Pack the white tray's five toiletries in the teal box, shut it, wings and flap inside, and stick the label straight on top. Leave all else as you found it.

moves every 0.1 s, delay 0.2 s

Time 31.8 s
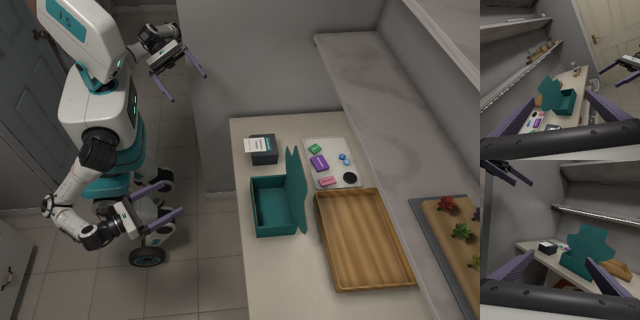C553 R445724379580507559560487421128e335749380 L456674456560529425421536451128e421693571

hold
B496500500
B486500500
B473500500
B461500500
B451500500
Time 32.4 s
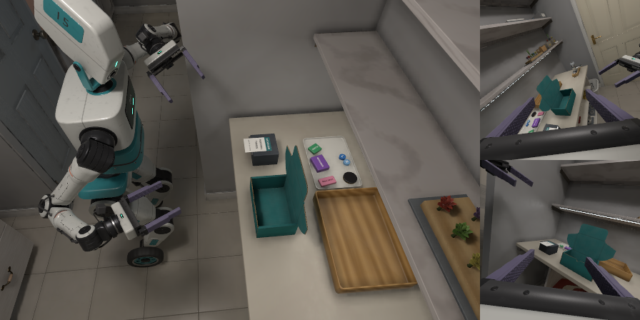C553 R441724378580507559560488421128e332749380 L453675455560529425421536451128e419693571

B444500500
B440500500
B439500500
B442500500
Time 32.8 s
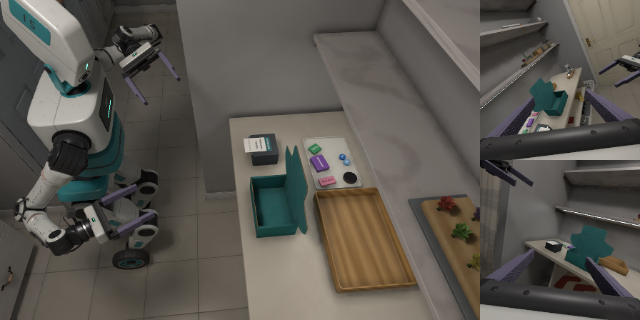C553 R418724374580507559560488421128e312749376 L430675451560529425421536451128e398693567

B447500500
B455500500
B466500500
B478500500
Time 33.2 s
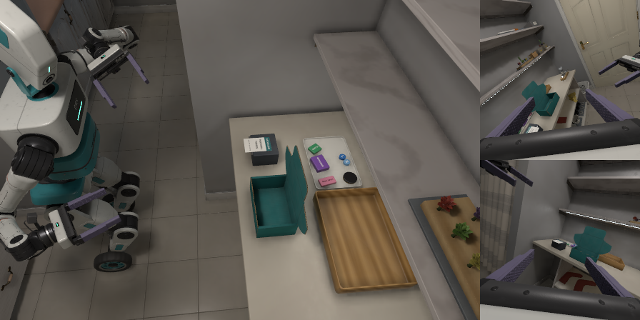C553 R393724370580507559560487421128e286749372 L405674447560529425421537451128e372693563

B491500500
hold
hold
B499500500
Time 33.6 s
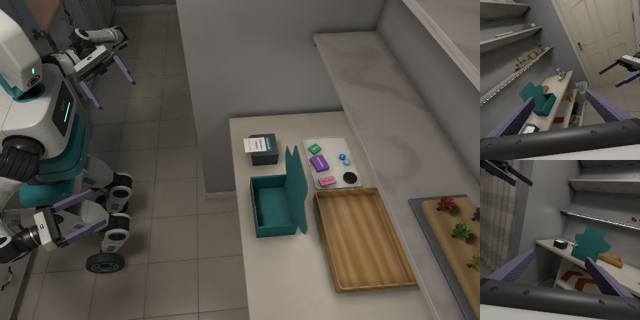C553 R385724368580507559560487421128e275749370 L396674446560529425421537451128e362693561

R501500499
R504501498499500499500
R510503498498501499500
R514504497497501499500
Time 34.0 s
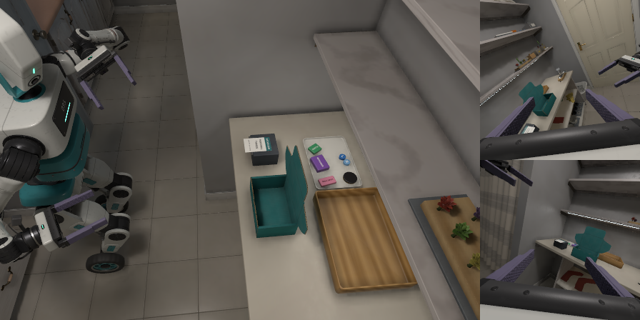C553 R385724368580507559560487421128e276749370 L397674446560529425421537451128e362693561

R516504496496501498500e507503488
R520505495495502497500e510503487
R525506495494502497500e512504484
R528507496492502497500e514504481
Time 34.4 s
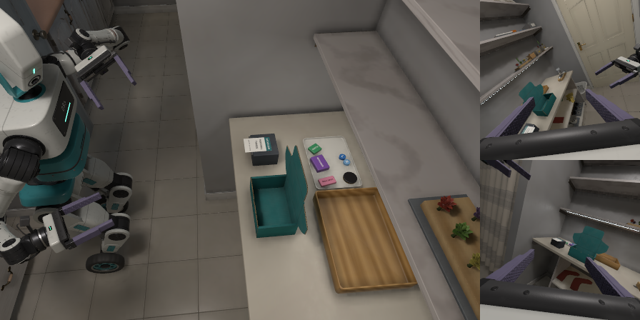C553 R392726367581508558558481421128e279750366 L397675446560529425421536451128e362693561

R531507496491502496500e517504480
R535507496489502495500e520504478
R538506497487503495500e522502476
R541505498485503494500e524501475
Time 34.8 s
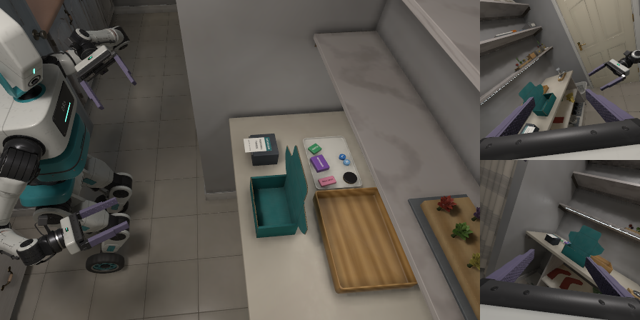C553 R406729365583509555555468423128e285753358 L397674446560529425421536451128e362693561

R543503500483503492500e527500474
R546498502481503490500e529498473
R547488505479504486500e531495473
R544476509478505481500e531494475
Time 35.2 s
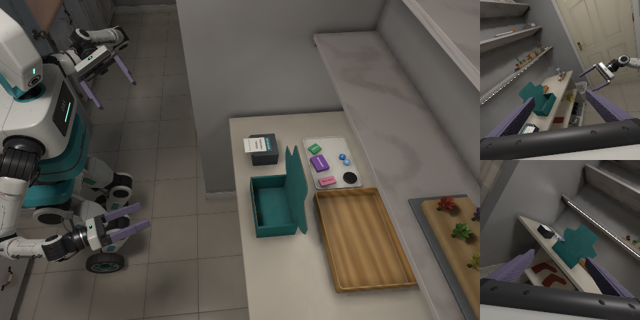C553 R424731365586512549547444431128e297753347 L397675446560529425421536451128e362693561

R537465513479505478500e529493478
R528454518480505475500e527492481
R518445523482504471500e526491483
R508440529483502468500e526491485
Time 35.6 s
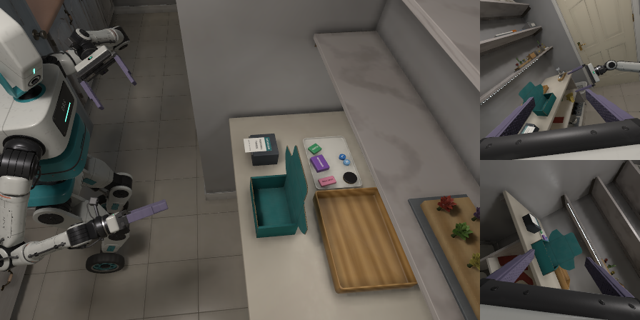C553 R443719370591499541521415452128e311751336 L397674446560529425421536451128e362693561

R499439532484501467500e526490487
R492442531485502466500e525489488
R489449526487504466500e525490491
R489459517489506466500e524493494
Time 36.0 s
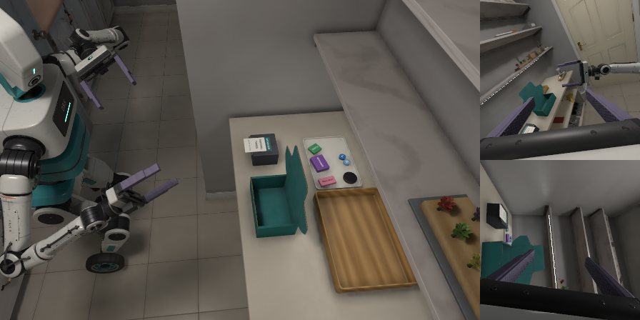C553 R445693383584465542474407475128e323747329 L397674446560529425421536451128e362693561

R491470507490509467500e524497498
R493479501491512467500e524500502
R491485500491515467500e525501505
R485489507489518464500e527501507
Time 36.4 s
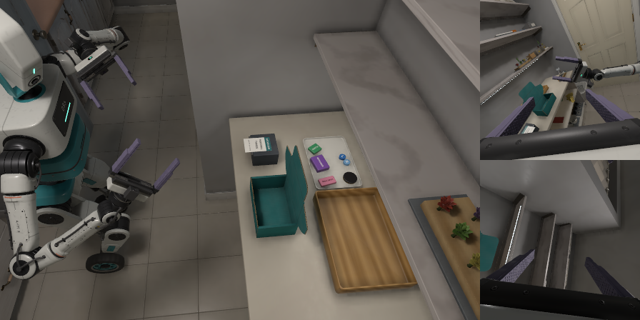C553 R441676389562434542428430496128e334745328 L397675446560529425421536451128e362693561

R477492520484521459500e531501509
R471495535479522456500e533499510
R469501545476521456500
R471509549476519457500
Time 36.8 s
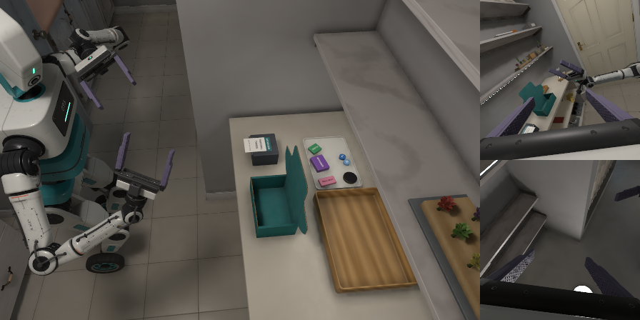C553 R433672396527415545406486530128e347745331 L397675446560529425421536451128e362693561

R474518549477517458500
R478527548478515459500
R483535545478512459500
R488542540479509458500
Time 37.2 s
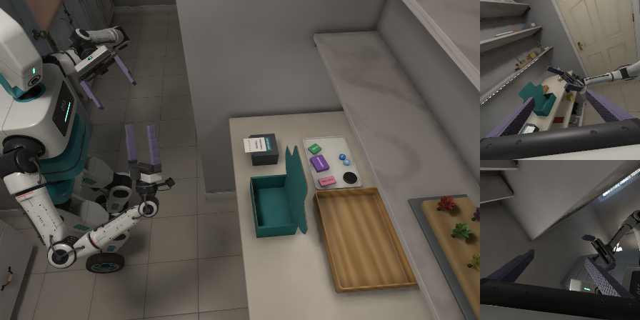C553 R420678417489429570433557547128e361744336 L397675446560529425421536451128e362693561

R493547534479507459500
R499551528479504461500
R505552520479501462500
R510552511479499464500
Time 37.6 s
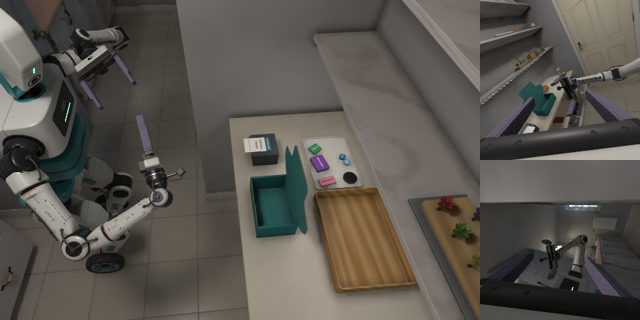C553 R415694432468464587483593532128e372739341 L397675446560529425421536451128e362693561

R514551503479498467500
R518549496479497469500
R521544489479495471500
R524539483480494473500
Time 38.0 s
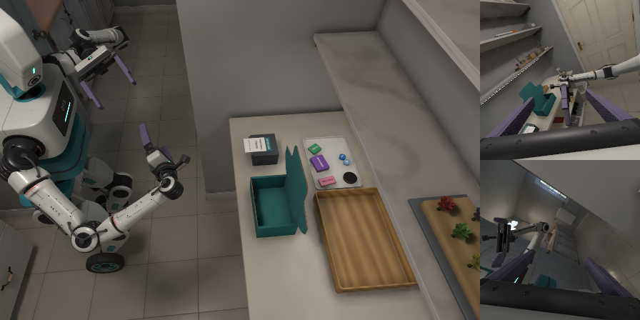C553 R420720437460518590543590500128e382731344 L397674446560529425421536451128e362693561

R525533479480493474500
R525526476481491475500
R525519475482489475500
R524512476484488477500
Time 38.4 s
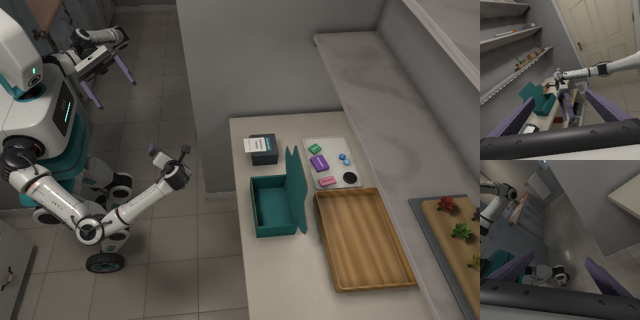C553 R431736429468559574577562484128e389722347 L397674446560529425421536451128e362693561

R521506479486488479500e507479500
R518502482488489481500e504481497
R515499484490489484500e502486498
R513498486492490486500e503487499
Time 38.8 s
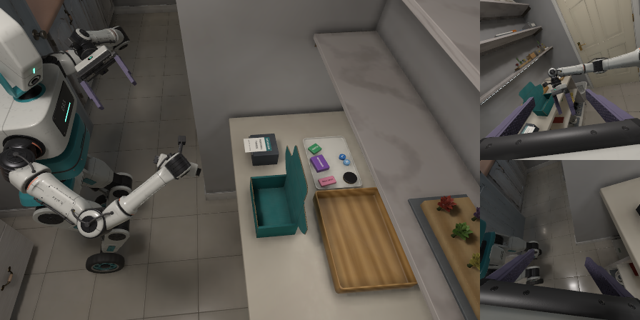C553 R441741420481582553595528490128e393713348 L397675446560529425421536451128e362693561

R512498489493491488500e502489499
R510498491494492490500e502491500
R508497492495494493500e501493500
R506497493496496495500e501494500
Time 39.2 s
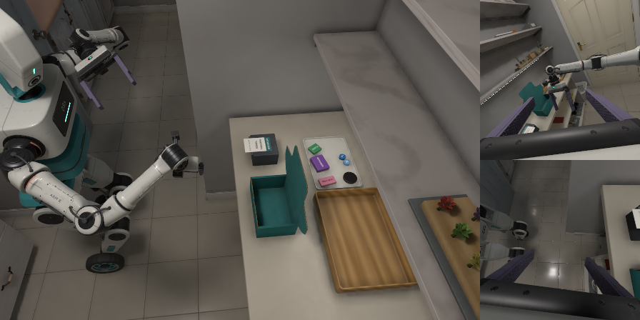C553 R447740414492591541600508503128e394707348 L397674446560529425421536451128e362693561

R504499496497497496500e500496499
R502499498
R501499499500499499500
hold
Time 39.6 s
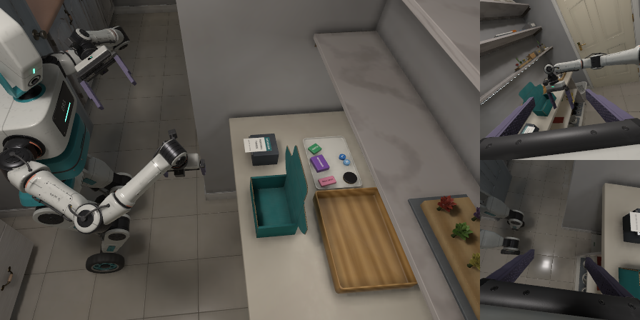C553 R449739412497593536600500509128e395705347 L397675446560529425421536451128e362693561

hold
hold
B500500495
B500500486
B500500476
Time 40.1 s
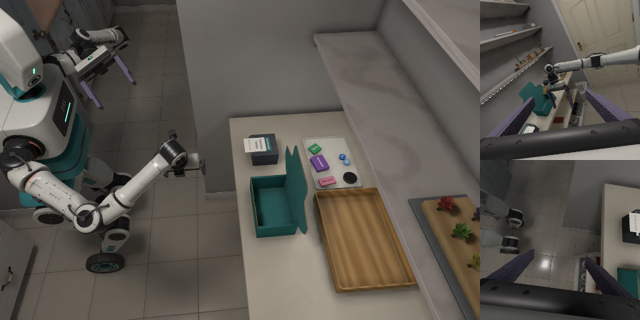C553 R449739411497593536600500510128e394705347 L397674446560529425421536451128e362693561

R500500499 B500500467
L500500499 B500500458
R499500499 B500500450
B500500443
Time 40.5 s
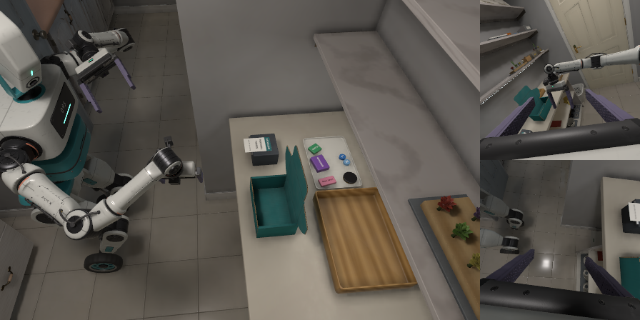C553 R447739402499593536600500503128e388705341 L397674440554529421418536456128e370693557

B500500437
R500500500 B500500431
B500500427
B500500424
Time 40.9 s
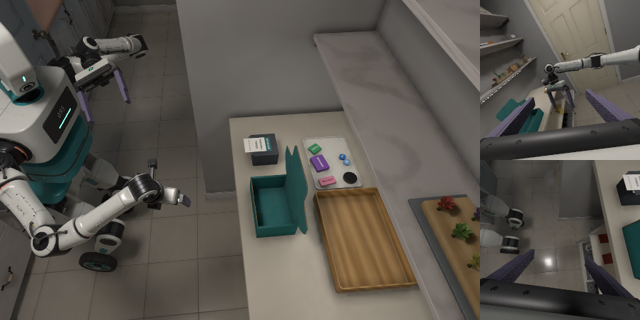C553 R437739377506593536599500485128e368705328 L395674424540529413411536471128e388693544

B500500422
B500500422
B500500423
B500500425
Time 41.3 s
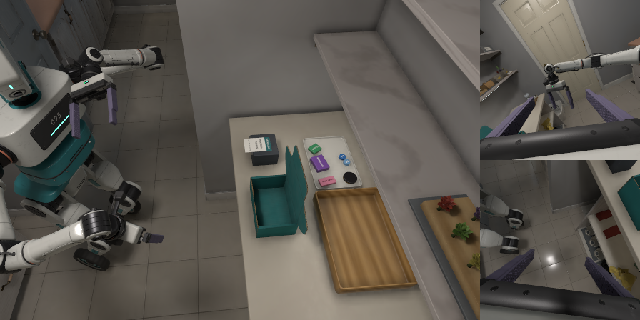C553 R418739349514593533593500463128e340705317 L387674403518529406407536493128e410693522

B500500428
B500500432
R500500500 B500500437
B500500444
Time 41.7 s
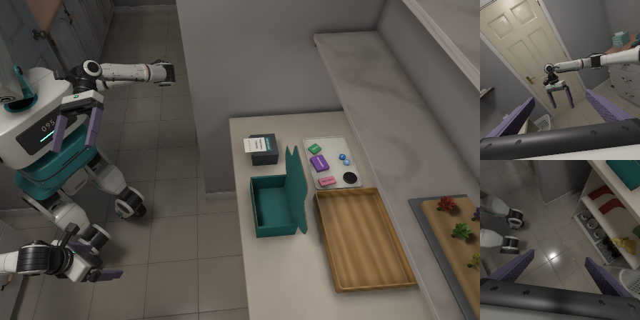C553 R393739325521593529582500442128e309705312 L376674385496529404408536515128e425693495

B500500451
B500500460
B500500469
R501500501 B500500478
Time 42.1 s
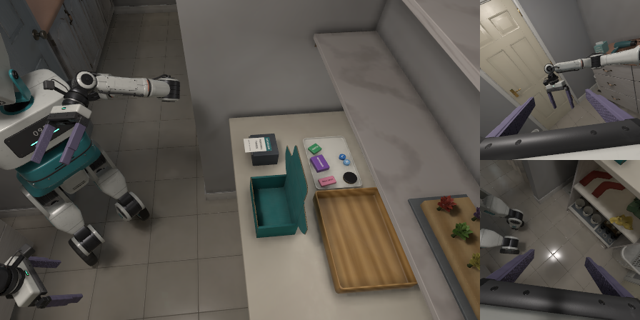C553 R370739311526593525570500429128e286705314 L364674374479529407412536531128e432693473

B500500487
R502500500 L501500501 B501500496
R501500500 B506500504
B514500509
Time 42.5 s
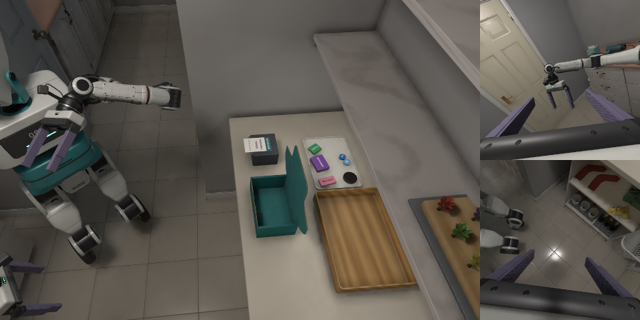C553 R361739307528593523565500424128e277705316 L359674370472529408415536537128e434693464

B522500513
B529501518
B536501523
B543501527
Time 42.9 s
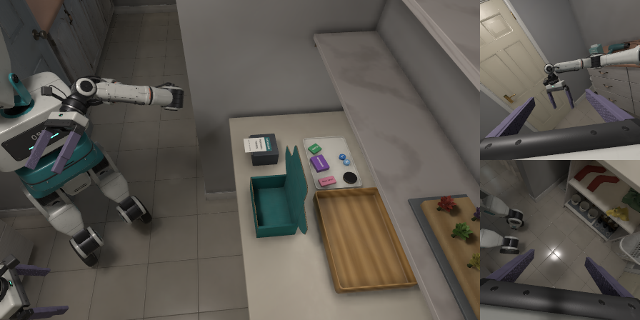C553 R368739305527593524566500425128e284705311 L365674368475529408414537535128e438693464

R502501500 B550501530
B555502533
R501500500 B559502537
B562502539
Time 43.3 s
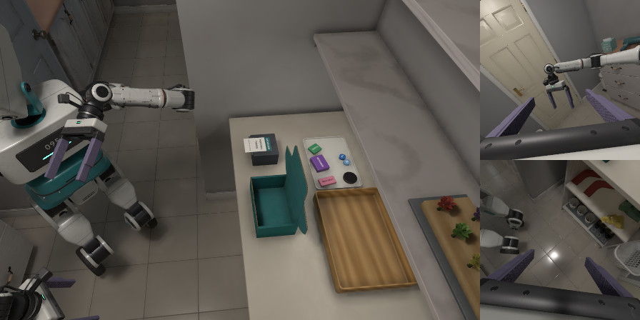C553 R389739298526593526571500430128e309705297 L381674361481529406412537529128e449693461

B565502541
B568503542
B569503543
B569503543
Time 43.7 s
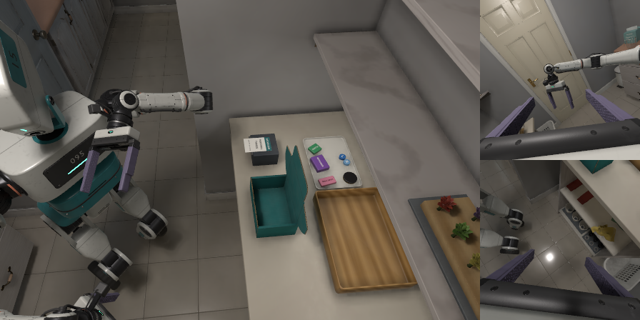C553 R430739290522593529580500440128e347705280 L414674351494529404408537517128e467693460

B568503543
B566503541
B564502540
B560502538
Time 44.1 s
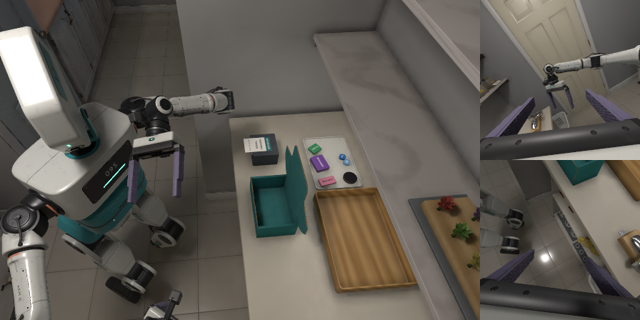C553 R473739288518593532587500451128e392705266 L449674346507529405407536505128e486693461

B556502535
B551501532
B545501528
R499500500500500500500 B539501524
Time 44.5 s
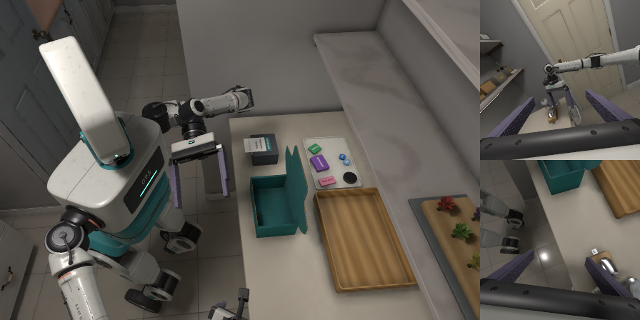C553 R510739290514593533593500462128e432705259 L480675345518529406407536494128e503693463

B532501520
B525500516
R499499499 B517500511
B509500506
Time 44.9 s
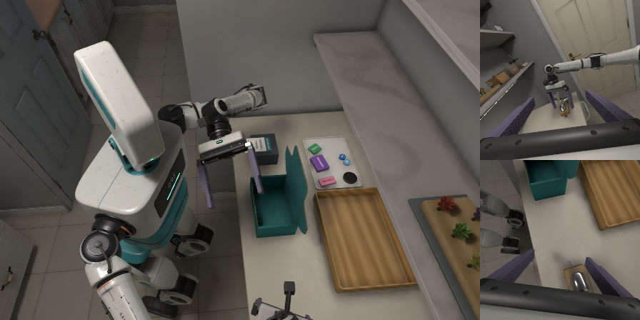C553 R533739294511593534595500469128e459705257 L498675346524529407408536487128e514693466

hold
hold
hold
hold
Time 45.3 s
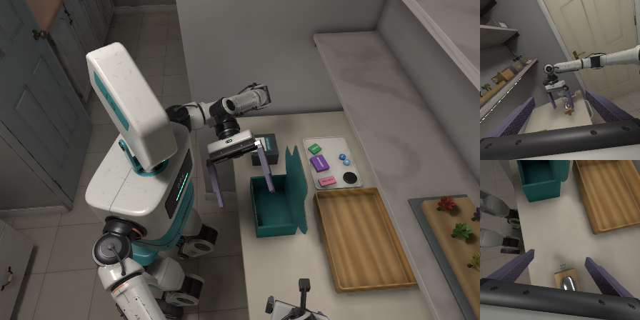C553 R541739296510593535596500472128e466704257 L506675348527529408408536485128e517693467

hold
hold
L511500507501498501460
L524501514502497502460
L536501521502495504460
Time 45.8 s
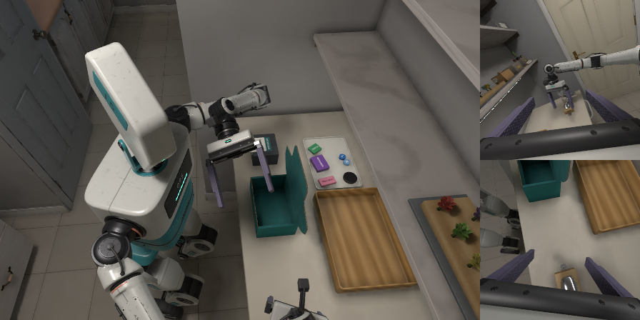C553 R541739296510593535596500471128e466705257 L505674347527529408408536484128e516693467

L543501526502493505500
L547503529503493505460
L548505530504493505466
L547506531504492505500
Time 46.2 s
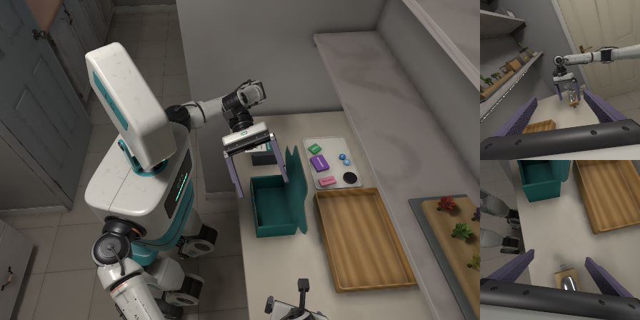C553 R541739296510593535596500472128e466705257 L520675356532533411408532479105e512696476

L546508532504491505500
L544511534504490506500
L543514535504490506500
L541517536504490506500
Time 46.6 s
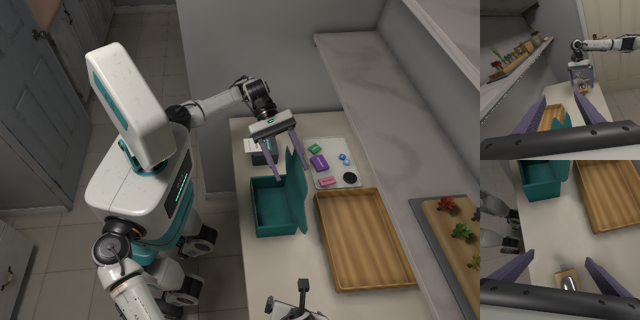C553 R541739296510593535596500472128e466705257 L541678371539541417408526470071e506698484

L538521537505490506500
L535526538505489506500
L532529537505488506500
L529533537505488506500
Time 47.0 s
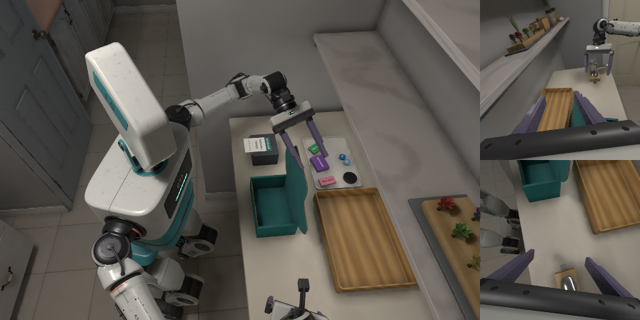C553 R541739296510593535596500472128e466705257 L558685387546550426411519458071e502699489

L527536536505488507500
L525539535505487507500
L523542533505487507500
L523543531504486508500
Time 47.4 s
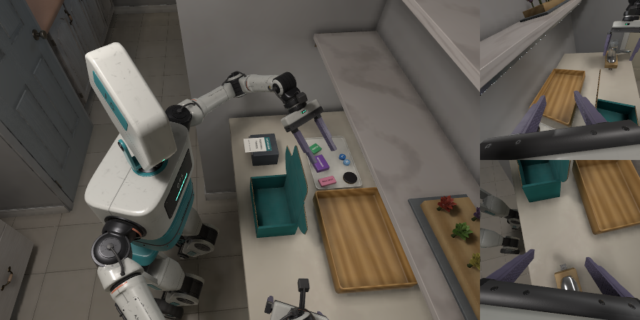C553 R541739296510593535596500472128e466705257 L572700404552560439418514444071e497701494

L522544529504486508500e498503501
L523546526505486508500e502503498
L524546524505485509500
L527545520504485509500
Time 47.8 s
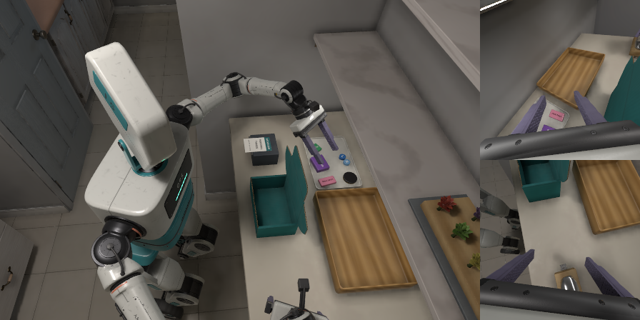C553 R541739296510593535596500472128e466704257 L582719418555570454430508429071e494703496

L529544517504485509500
L533543513504485510500
L536540509503485510500
L539535505503485510500
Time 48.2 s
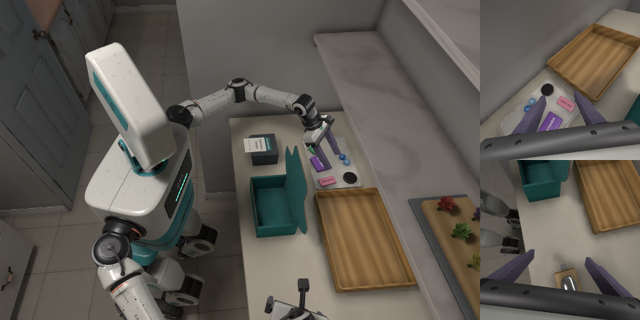C553 R541739296510593534596500471128e466705257 L592737427553579469445505417071e500707490

L539529502503486509500
L532521499502490507500
L523514498501494504500
L512506498501497501500
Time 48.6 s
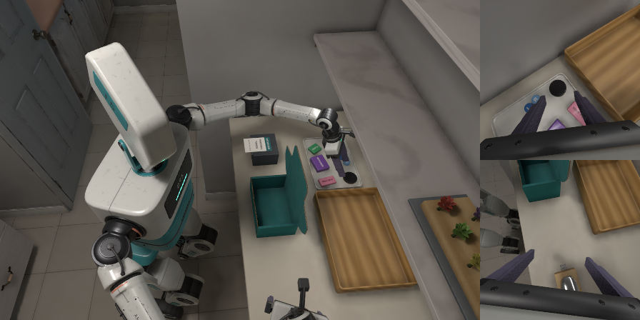C553 R541739296510593534596500471128e466705257 L608754431545588483464500407071e513709471

hold
hold
hold
L503509499
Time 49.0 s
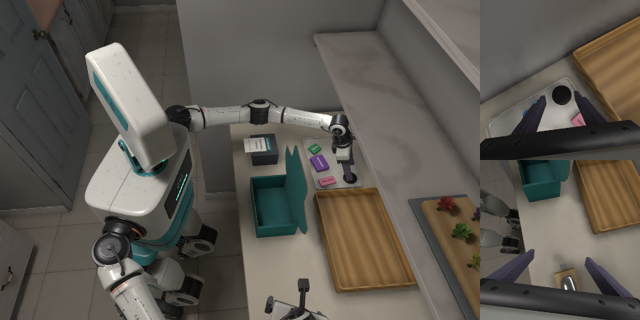C553 R541739296510593534596500472128e466705257 L616760430540591488472500404071e518707461

L505517498
L505520497
L504518498
L503510500
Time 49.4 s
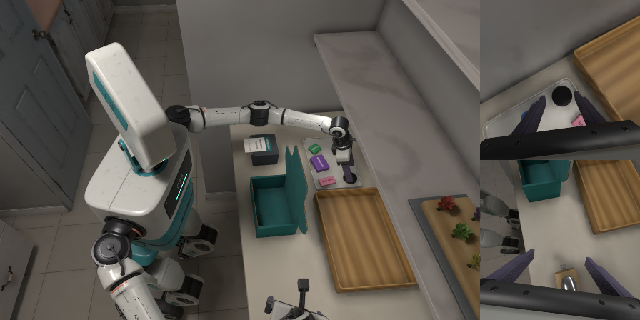C553 R541739296510593535596500472128e466705257 L617763430540591488472500404071e518708460

L501503500
hold
L500500500500500500460
L500500500500500500460
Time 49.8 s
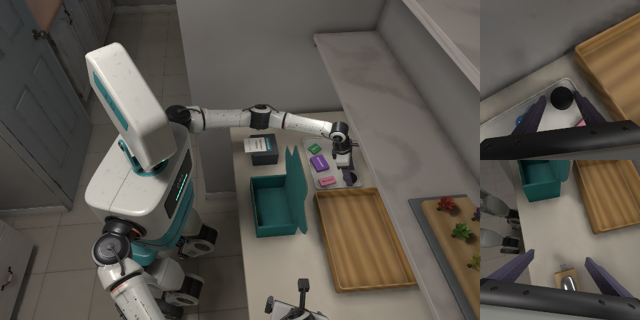C553 R541739296510593534596500472128e466705257 L618768430540591488472500404071e518710457

L500499500500500500460
hold
L500500500500500500460
L500500500500500500490
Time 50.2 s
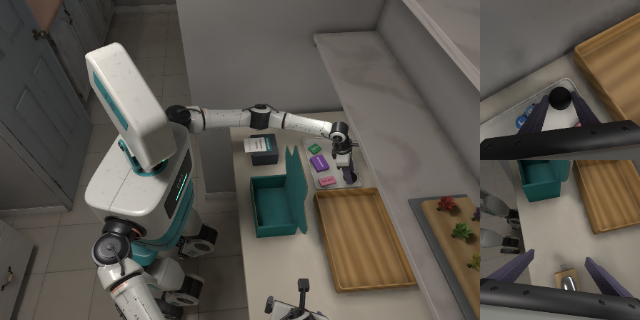C553 R541739296510593535596500472128e466705257 L618768430540591488472500404056e518710458

L500500500500500500490
L500500500500500500490
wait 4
L498488501
L493477502
L482475503503499498500
L472480505506497497500
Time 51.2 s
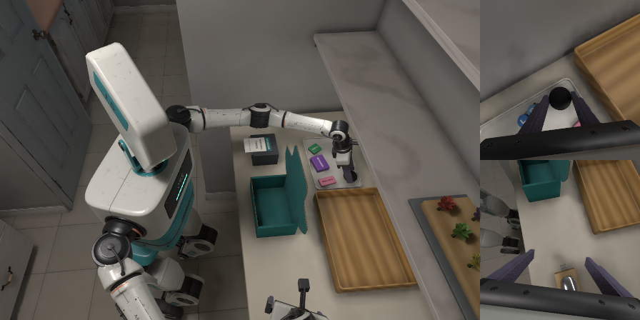C553 R541739296510593535596500472128e466705257 L618765430541591488472500404056e518709458

L465479507506498497500
L460473507503500498500
L457470507
L457468507
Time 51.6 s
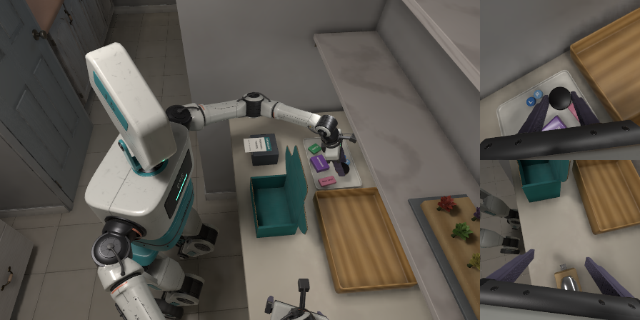C553 R541739296510593535596500472128e466705257 L604754432546589496475509404056e513708472

L458467506499501502500
L458467505498502502500
L458466503498502502500
L458465502497502502500
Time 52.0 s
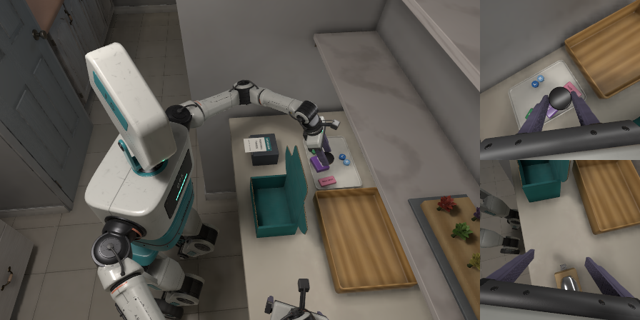C553 R541739296510593535596500472128e466705257 L585740434546589495473508404056e504704486

L458466500496501503500
L458466498496501503500
L457467495496501503500
L456468492496501503500
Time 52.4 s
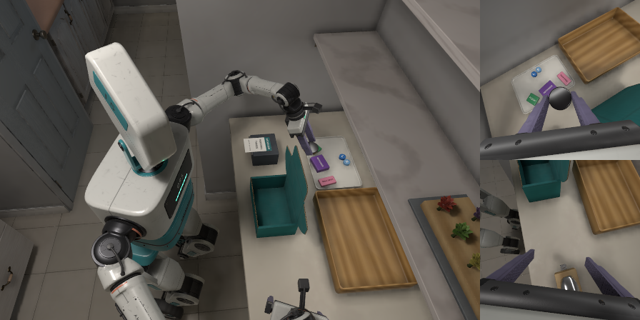C553 R541739296510593535596500472128e466705257 L567725435544589490471503404056e497699494

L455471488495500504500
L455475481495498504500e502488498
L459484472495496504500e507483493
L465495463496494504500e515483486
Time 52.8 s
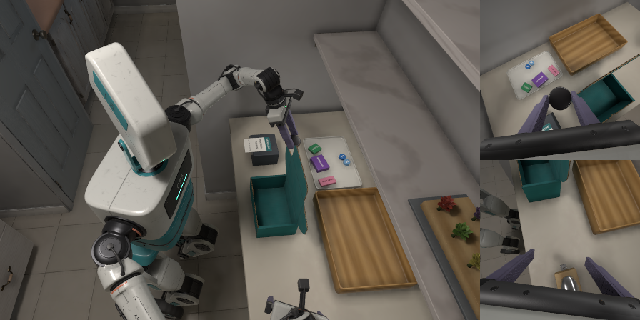C553 R541739296510593535596500472128e466705257 L547712430541590484472496404056e493695497

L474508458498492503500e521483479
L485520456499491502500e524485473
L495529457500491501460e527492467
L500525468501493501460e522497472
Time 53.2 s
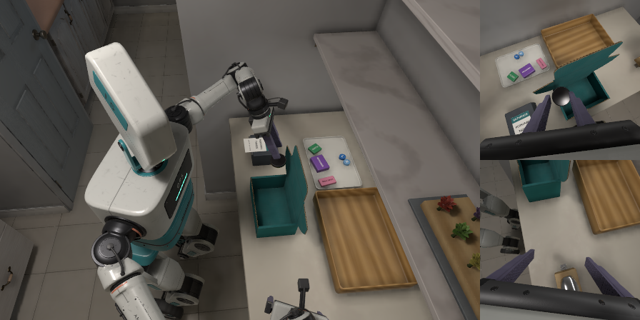C553 R541739296510593534596500472128e466705257 L534712414539591485483491402046e500687491

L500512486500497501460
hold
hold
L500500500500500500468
